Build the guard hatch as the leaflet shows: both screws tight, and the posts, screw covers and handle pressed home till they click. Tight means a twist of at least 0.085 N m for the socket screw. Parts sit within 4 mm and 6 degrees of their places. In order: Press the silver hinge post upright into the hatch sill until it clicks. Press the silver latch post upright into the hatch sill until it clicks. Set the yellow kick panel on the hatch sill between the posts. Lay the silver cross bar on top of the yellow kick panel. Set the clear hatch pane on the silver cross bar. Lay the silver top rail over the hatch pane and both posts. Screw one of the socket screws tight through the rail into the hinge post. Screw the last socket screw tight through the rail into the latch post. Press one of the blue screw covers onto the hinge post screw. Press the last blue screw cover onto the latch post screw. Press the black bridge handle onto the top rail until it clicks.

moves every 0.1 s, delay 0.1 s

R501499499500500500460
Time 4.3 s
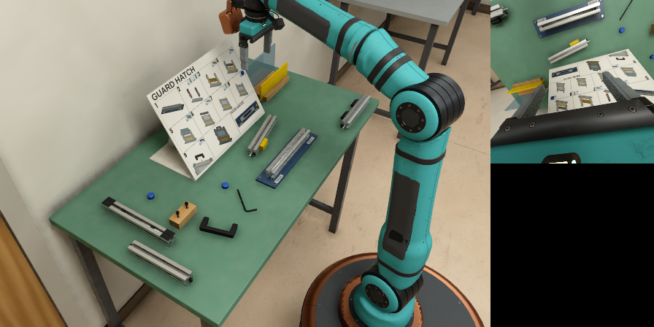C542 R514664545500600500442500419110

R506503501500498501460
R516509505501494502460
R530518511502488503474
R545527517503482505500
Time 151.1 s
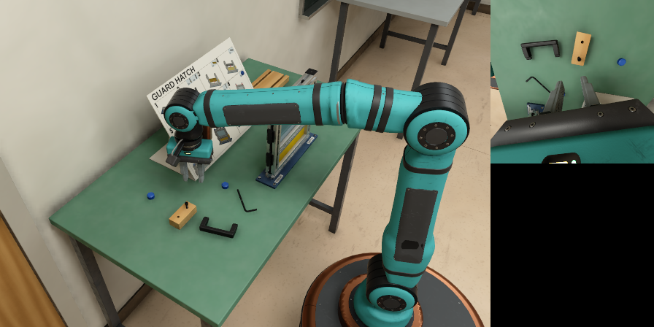C542 R467713465501600500400501507032

R486526489500483501500
hold
hold
hold
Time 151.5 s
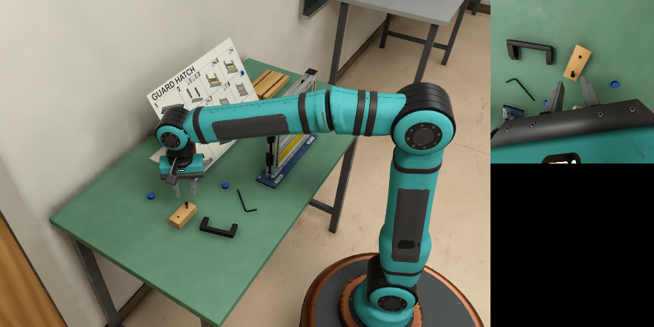C542 R463720462500600501400500492032

hold
hold
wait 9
R501509501
R501520501499500500500
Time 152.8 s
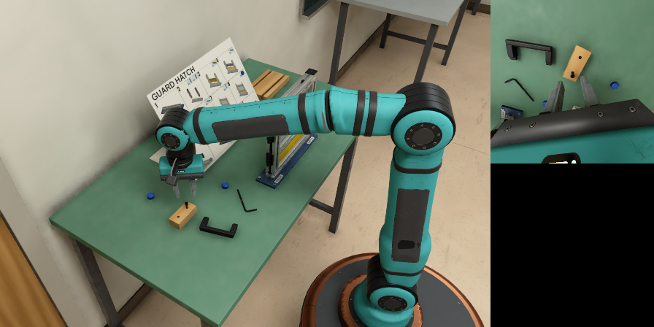C542 R463721462500600501400500492032

R501527501
R501525501
R501517501
hold
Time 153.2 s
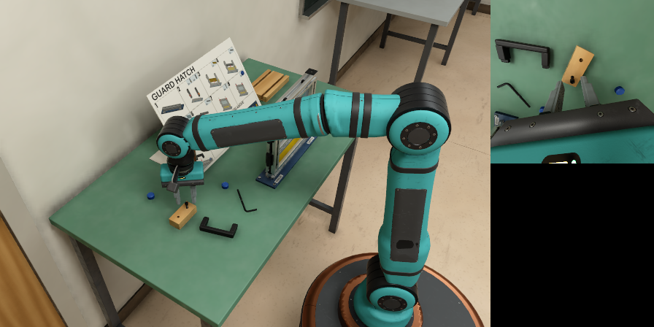C542 R463728462500600500400500492032

hold
R501500500500500500468
hold
hold
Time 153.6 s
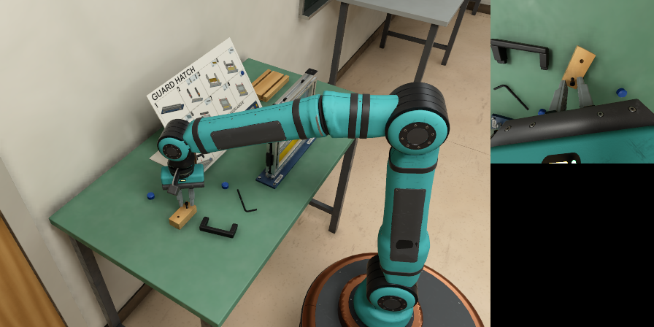C542 R463730462500600500400500492009

R501498500
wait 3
R501485500
R503472501500499500500
R510457508500492500500
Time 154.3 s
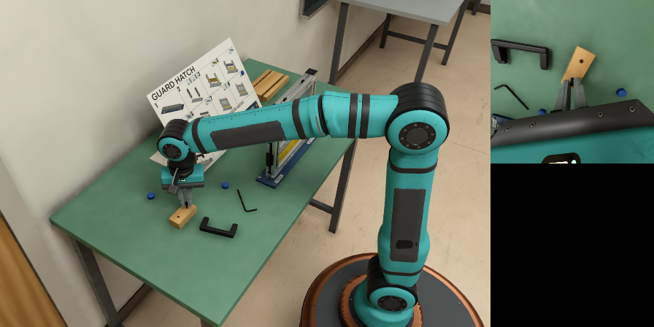C542 R463728462500600500400500492008

R521449516500483500500
R533444528500471500500
R544441536500461500500
R549441541500454500500
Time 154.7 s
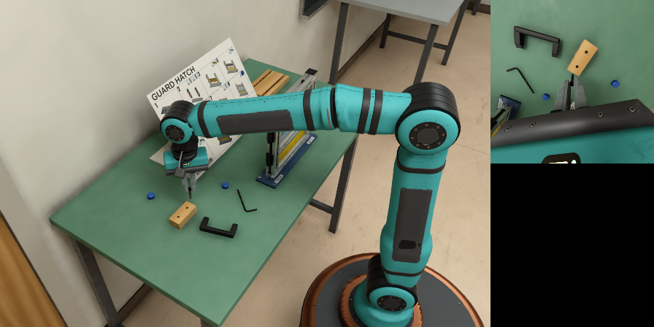C542 R469713467500600500404500473008

R551443542500450500500
R549447541500449500500
R546451538501449500500
R543455535501449500500
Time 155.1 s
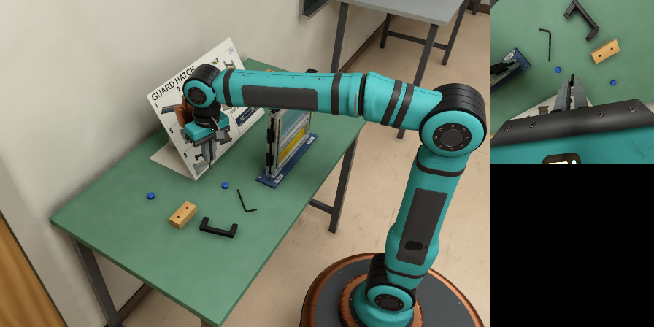C542 R484696480500600499430499429008

R540458533501449500500
R540458534500448500500
R541457536500448500500
R544456541500448499500
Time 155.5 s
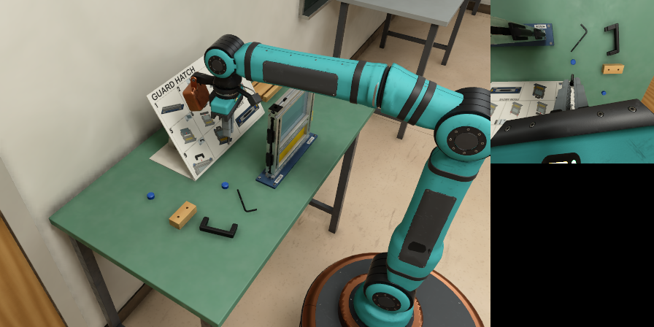C542 R497683490500600500477500403008

R547454544500449500500
R547455546501450499500
R546457545501450499500
R545462545501450499500
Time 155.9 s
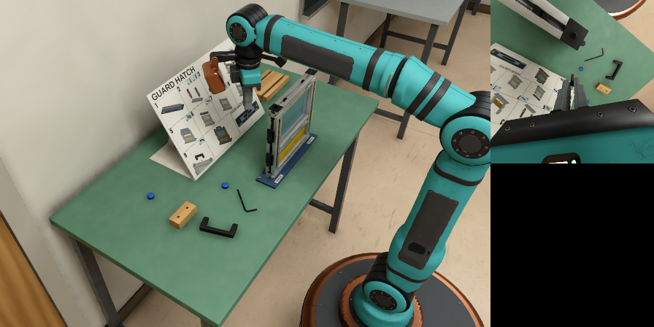C542 R510670503499600500530500405008

R545467544500450499500
R548473545500449499500
R551478547500449499500
R556486551501449500500
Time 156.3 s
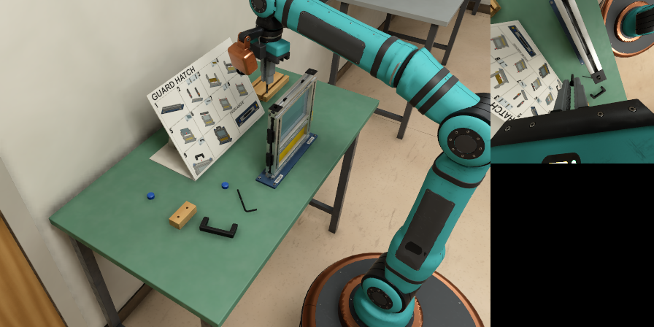C542 R524660517500600500575500434008

R561492554501449500500
R564500556501451500500
R564505554501454499500
R555507546501463499500
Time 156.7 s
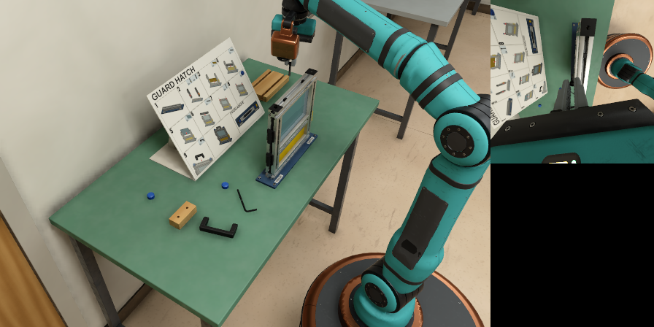C542 R543657533499600500598501481008

R544506535501472499500
R528504522501483499500
hold
hold
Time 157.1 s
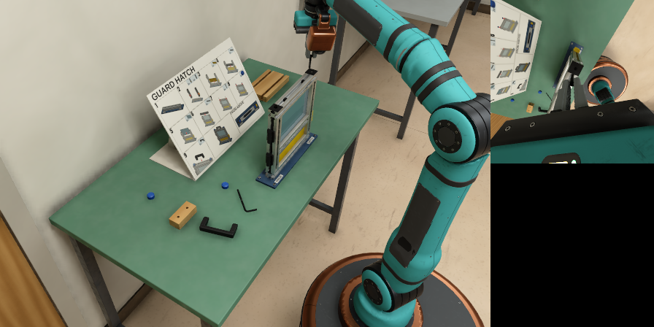C542 R556659543499600500599501511008

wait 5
R500499498
hold
hold
R500499498
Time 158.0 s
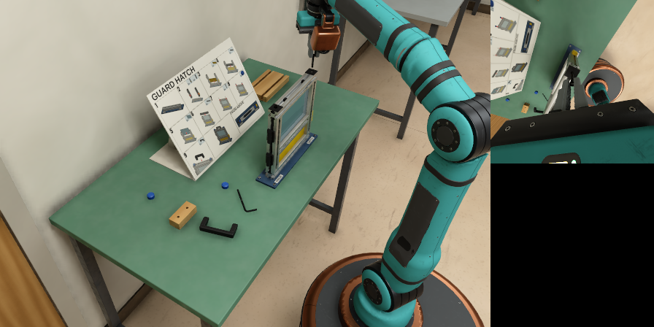C542 R556660544500600500599500512008

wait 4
R500504499
R500509499
R500511499
R500510498
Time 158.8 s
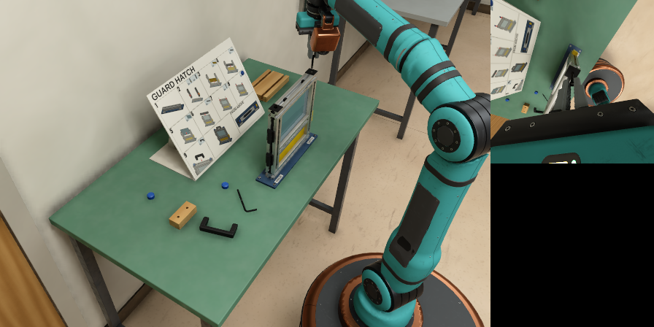C542 R556661544500600500599500512008

R500506498
hold
hold
hold
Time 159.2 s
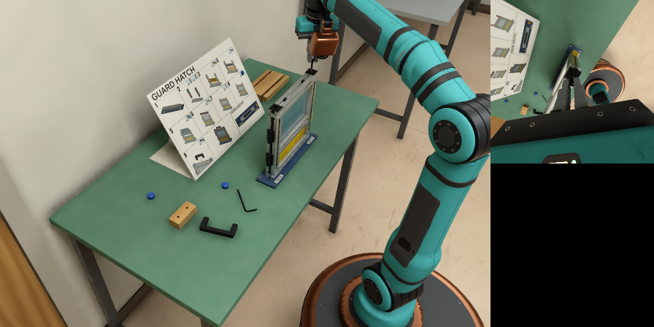C542 R556664544500600500599500512008

hold
R501506499
R501513499
R501518499
R501518499
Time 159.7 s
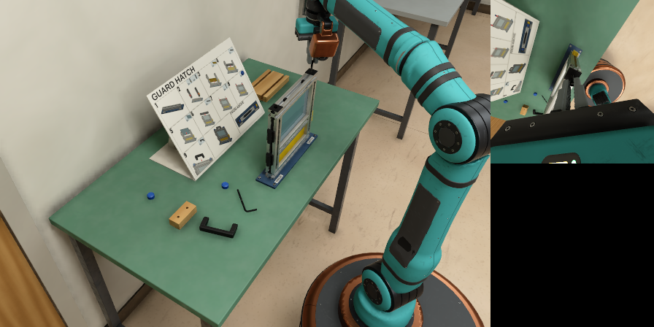C542 R556666544500600500599500512008

R501515499
R501511499
hold
hold
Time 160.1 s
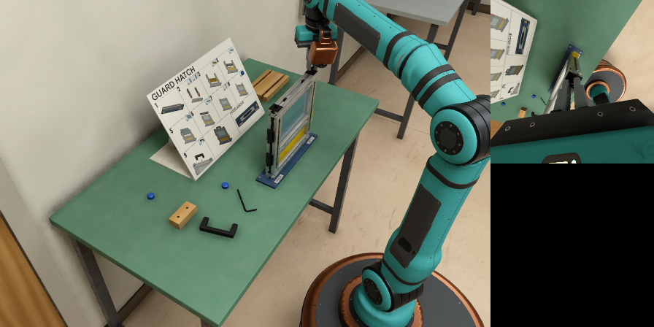C542 R556671544500600500599500512008

hold
R500501499500523500500
R500502499500546500500
R500502499500565500500
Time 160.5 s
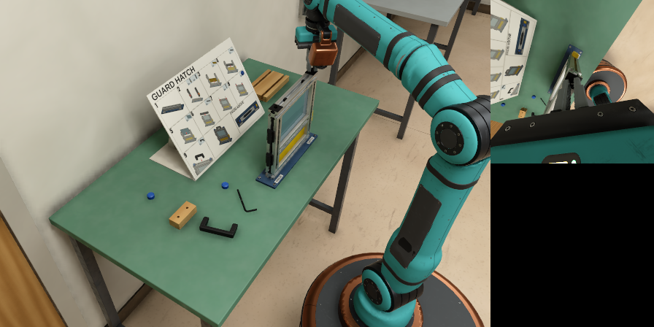C542 R556671544500600500600500503008

R500502499499573500500
R500502499499576500500
R500502499499577500500
R500502499500578500500
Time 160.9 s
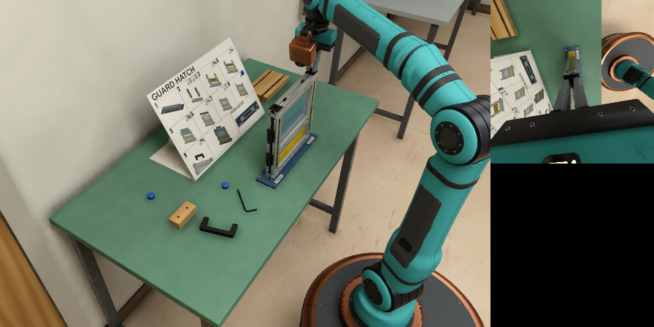C542 R556671544500600500575500434008

R500502499500578500500
R500502499500578500500
R501502499500578500500
R501502499500578500500
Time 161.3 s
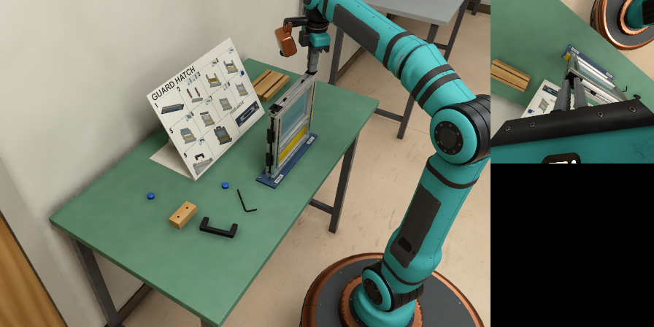C542 R556671544500600500503500400008

R501502499500578500500
R501502499500578500500
R501502499500578500500
R500502499500578500500
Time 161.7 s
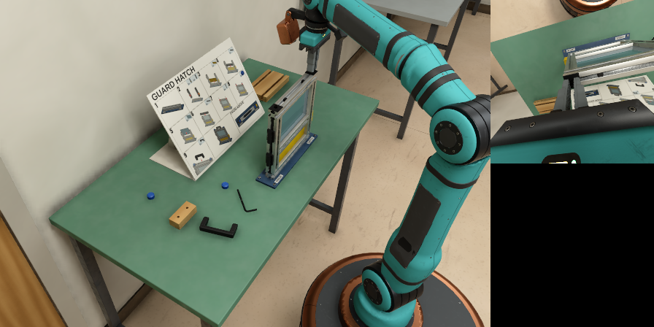C542 R556671544500600500429500430008

R500502499500578500500
R500502499500578499500
R500502499500578499500
R500502499500578500500
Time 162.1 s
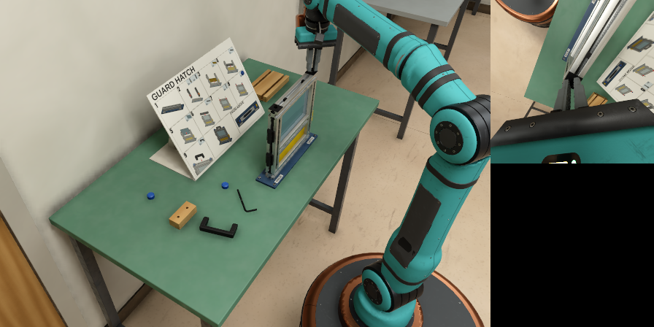C542 R556671544500600500400500505008

R501502499500578500500
R501502498500578500500
R501502498500578500500
R500502499500578500500
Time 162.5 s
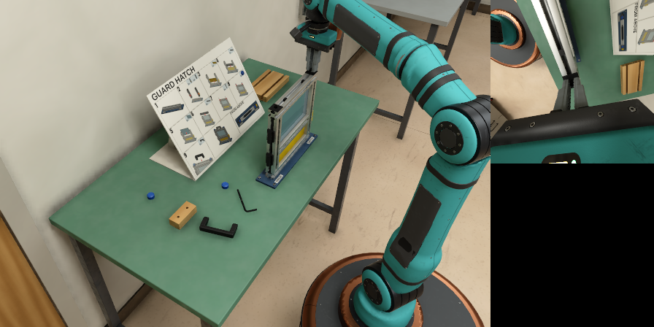C542 R557671544500600500435500576008

R500502499500578500500
R500502499499578500500
R500502499499578500500
R500502499500578500500
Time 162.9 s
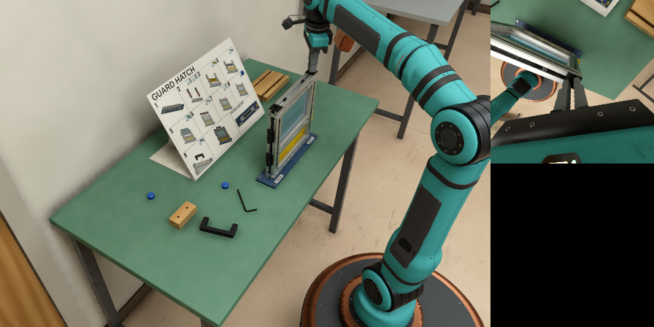C542 R557671544500600500512500599008

R500502499500574500500
R500502499500555500500
R500502499500529500510
R500500499500493500500
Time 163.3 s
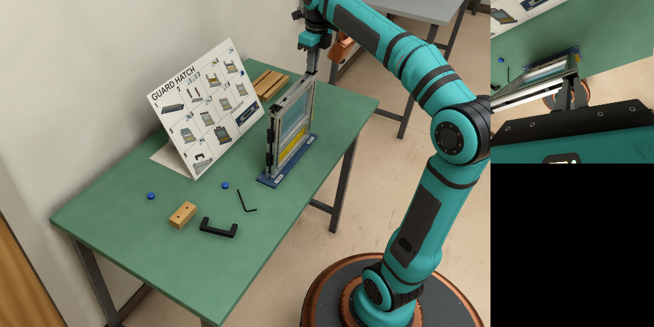C542 R557671544500600500574499567008

R500498499500463500500
R501495498500442501500
R501496498500432500500
R501498499500428500500
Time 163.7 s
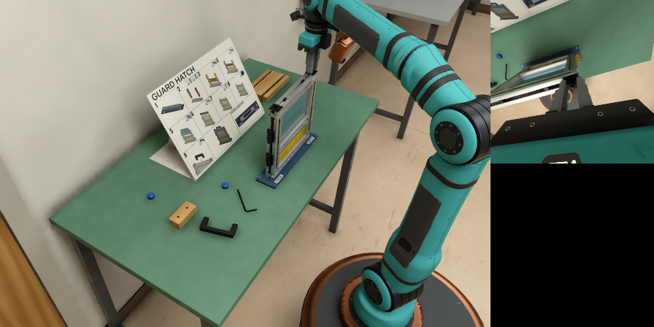C542 R556671544500600500547500589018

R500499499500427500500
R500499499500427500500
R500499498500427500500
R501498498500427500500
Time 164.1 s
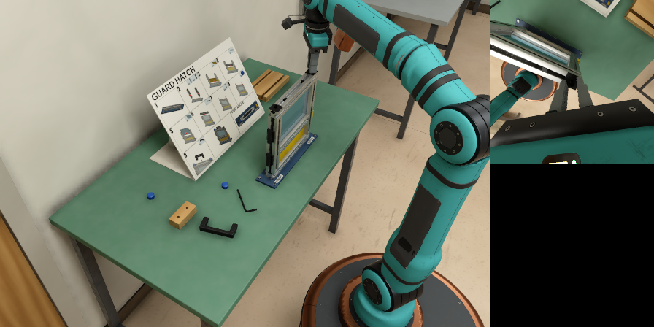C542 R556671544500600500472500596018

R501498498500426500500
R501498499500426500500
R500499499500426500500
R500499499500427500500
